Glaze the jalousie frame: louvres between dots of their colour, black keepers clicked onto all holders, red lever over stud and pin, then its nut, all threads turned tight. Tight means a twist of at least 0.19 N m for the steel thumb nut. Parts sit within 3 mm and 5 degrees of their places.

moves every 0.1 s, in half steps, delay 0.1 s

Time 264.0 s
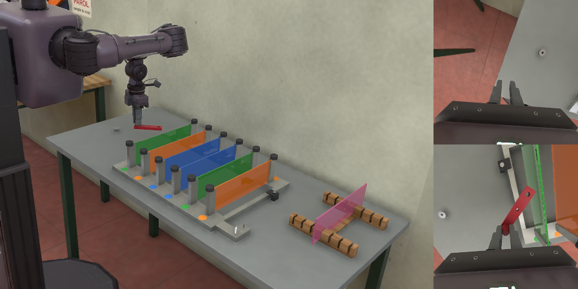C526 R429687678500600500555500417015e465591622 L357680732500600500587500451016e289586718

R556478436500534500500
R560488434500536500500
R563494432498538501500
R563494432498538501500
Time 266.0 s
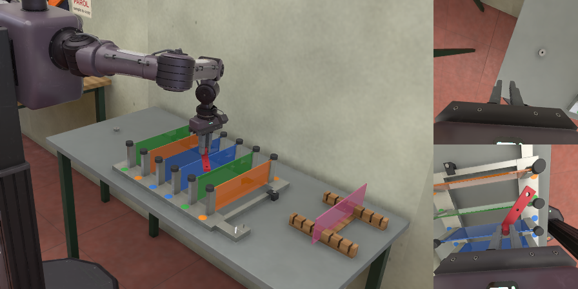C526 R497680604500600500424500435015e474590539 L358680732500600500587500451016e289587718

R561498433500538500500
R561500433499536498500
R560502434499536498500
R558508435500538500500
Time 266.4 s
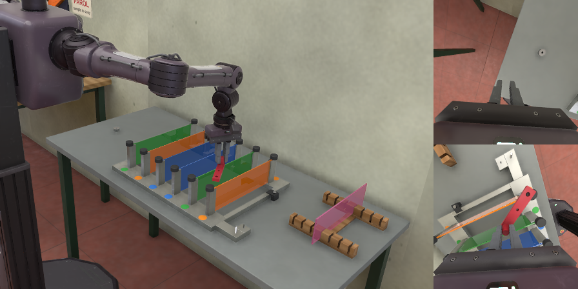C526 R511681590500600500409500459015e470591533 L358679732500600500587500451016e289587718

R558516435500538500500
R559530437499536498500
R556542439499534498500
R552554441500532500500
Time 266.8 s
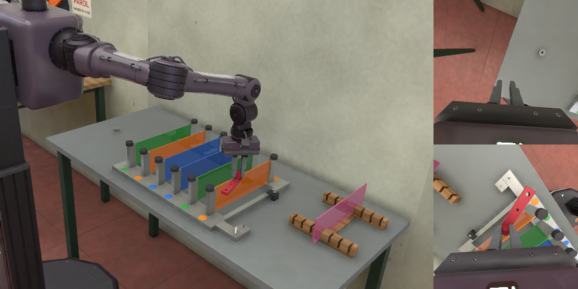C526 R525686575500600500401500487015e469592532 L358679732500600500587500451016e289587718

R550564445500530500500
R541564454499526498500e525512541
R530558466499520498500e520514542
R521540477501514497500e515512531
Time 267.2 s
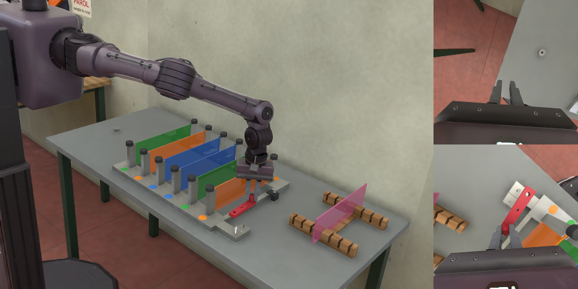C526 R535700564499600500400499508015e473595539 L358679732500600500587500451016e289587718

R509524485499508498500e510508522
R503506493e503508512
Re502508506
hold
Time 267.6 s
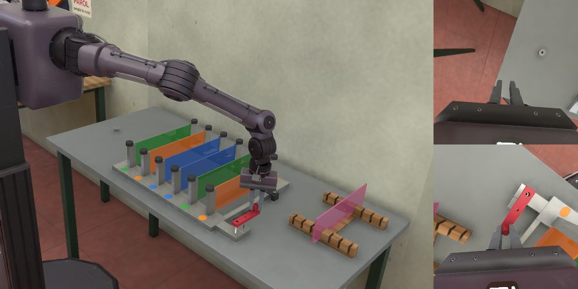C526 R538705562500600500401500514015e475597543 L358679732500600500587500451016e289587718

hold
hold
R496498501
hold
R497498499
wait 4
R496496501
hold
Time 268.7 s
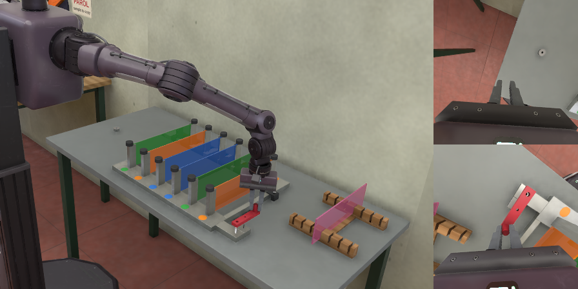C526 R538705562500600500401500513015e475597543 L358679732500600500587500451016e289587718

R496496501
hold
hold
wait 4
R499504498
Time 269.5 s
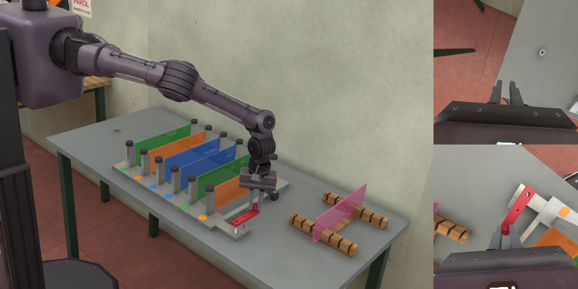C526 R537705562500600500401500513015e475597543 L358679732500600500587500451016e289587718

R499510498
R497512499
R497512499
R499506498
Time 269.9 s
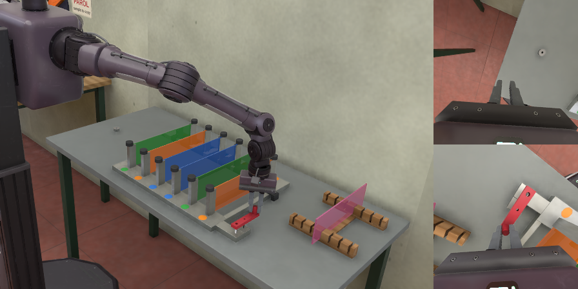C526 R537708562500600500401500513015e476598544 L358679732500600500587500451016e289587718

hold
hold
hold
R496502501
R497508499
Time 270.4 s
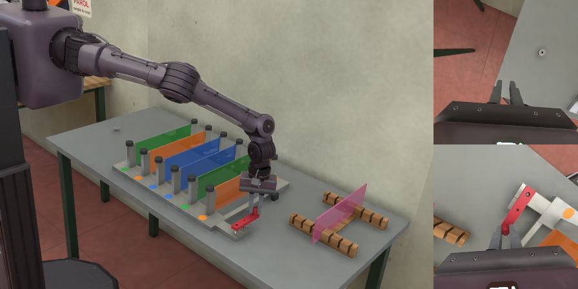C526 R538708561500600500401500513015e476599544 L358679732500600500587500451016e289587718

R497512499
R497516499
R497514499
R498508501
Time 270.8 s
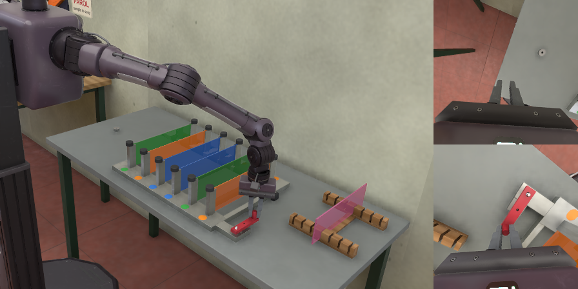C526 R537712561500600500401500513015e476600546 L358679732500600500587500451016e289587718

R497502499
hold
hold
R497498499502500499521
hold
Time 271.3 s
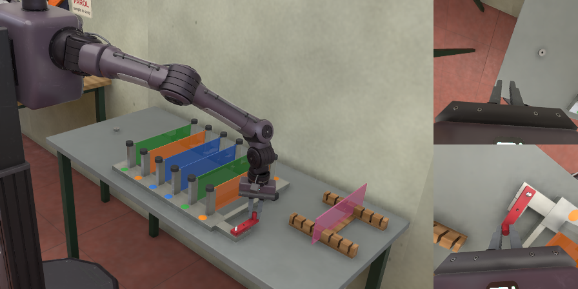C526 R537713562500600500401500513015e476601547 L358679732500600500587500451016e289587718

R498500501500500500500
hold
R497498499
hold
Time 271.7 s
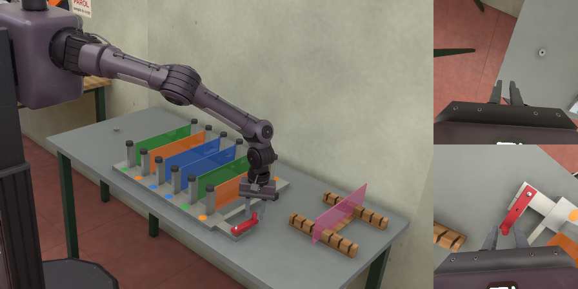C526 R537713562500600500401500513036e477601547 L358679732500600500587500451016e289587718

hold
hold
R497474499 L516512499500500500529
R497448502 L536526500
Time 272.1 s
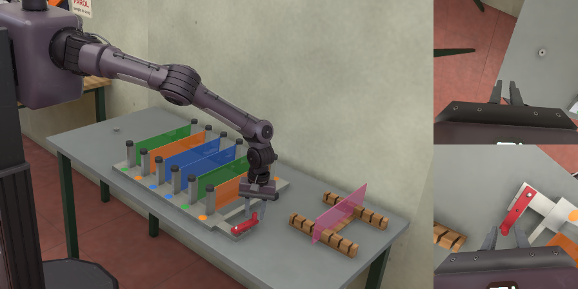C526 R537713561500600500401500513036e476601547 L358679732500600500587500451016e289587718

R491424508 L559540499
R481406515 L575552498
R468402524 L584558497e600522532
R454410535 L584558497
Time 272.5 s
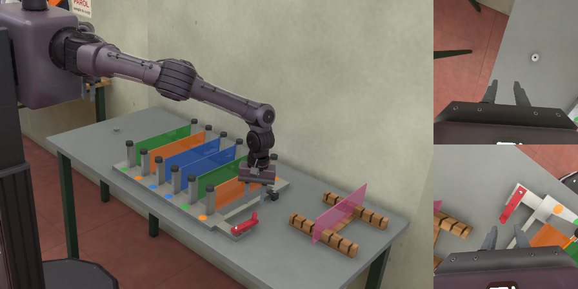C526 R536698563500600500401500513036e473595538 L370688732499600500587501451042e305586724

R439430550 L580560498
R430452558 L574560499
R420472565 L561558498
R415486571 L548548500
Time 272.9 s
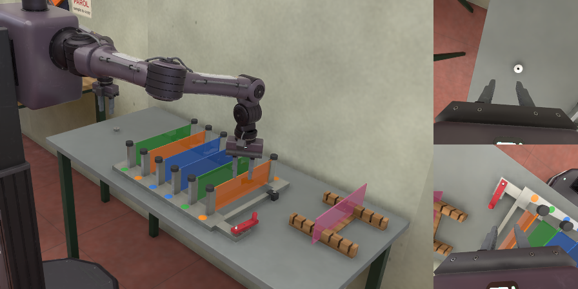C526 R524682574501600500401501513036e468592530 L389702731499600500587501451045e326593728

R413492572 L532532501
R413494572 L519520500
R413496572e516492521
R416494572e520490527 L497502499499500498500
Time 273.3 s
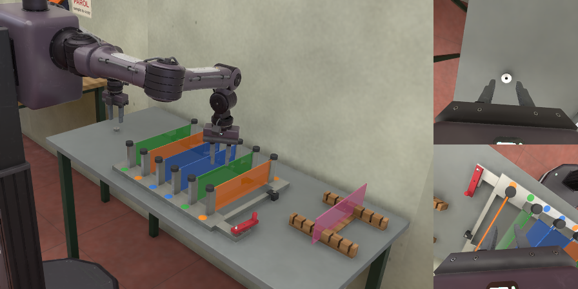C526 R506680589501600499401501514036e468592529 L397710731499600500587501451045e336598727

R425494564e521490532
R434496553501500502500e519492533 Le503502501
R453496538
R472496523
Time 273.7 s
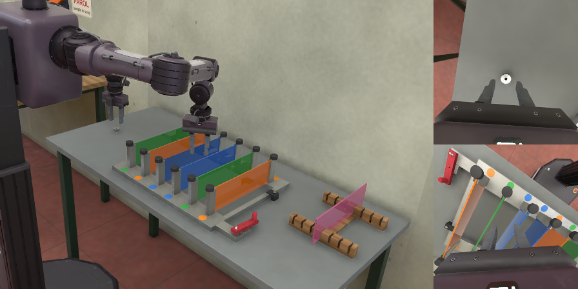C526 R490680604500600500401500514036e471590535 L397711731500600500587500451045e336598727

R487498509
L499498498
hold
hold
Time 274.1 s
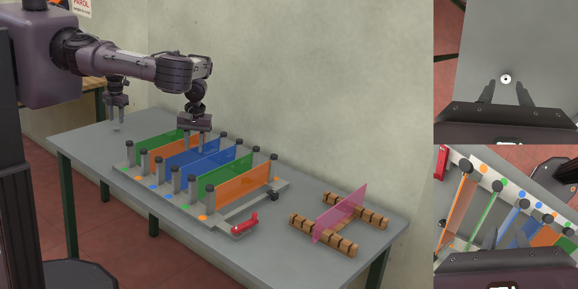C526 R486679607500600500401500514036e473590537 L397710731500600500587500451045e336598727

hold
hold
hold
L496514498
L496528498
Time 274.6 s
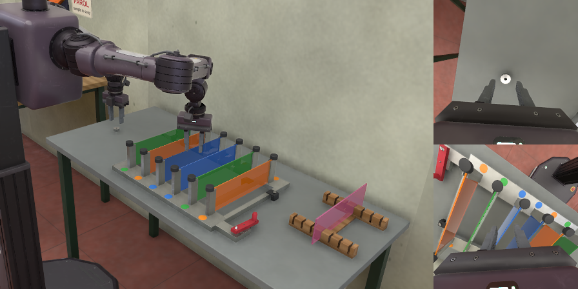C526 R486679607500600500401500514036e473590537 L397711731500600500587500451045e336598727

L494540499
L497544499502500499460
L497536499502500499460
L497520499500500500460
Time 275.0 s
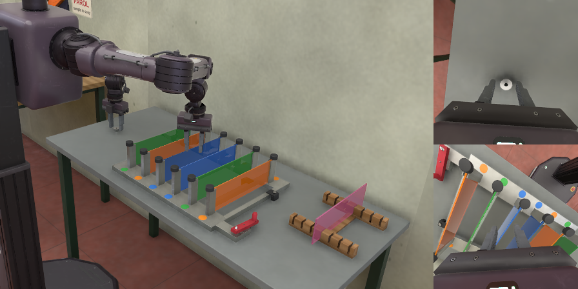C526 R486679607500600500401500514036e473590537 L397720731500600500587500451045e338602726

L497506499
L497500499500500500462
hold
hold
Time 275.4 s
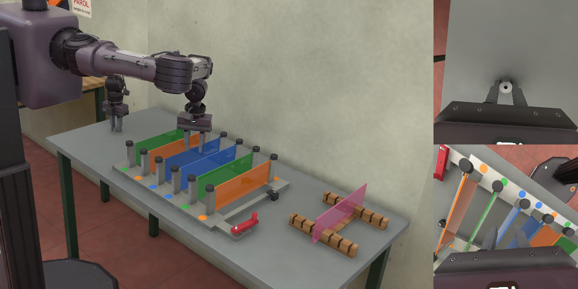C526 R486679607500600500401500514036e473590537 L397722731500600500587500451026e339604726

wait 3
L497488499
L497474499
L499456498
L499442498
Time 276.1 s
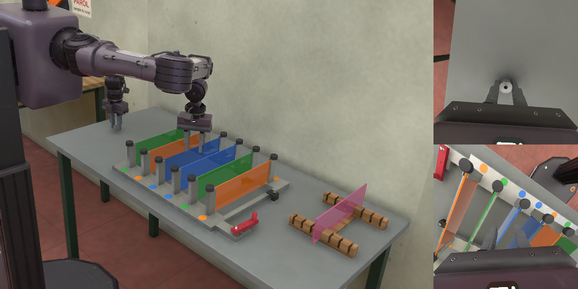C526 R486679607500600500401500514036e473590537 L397718731500600500587500451026e338603726

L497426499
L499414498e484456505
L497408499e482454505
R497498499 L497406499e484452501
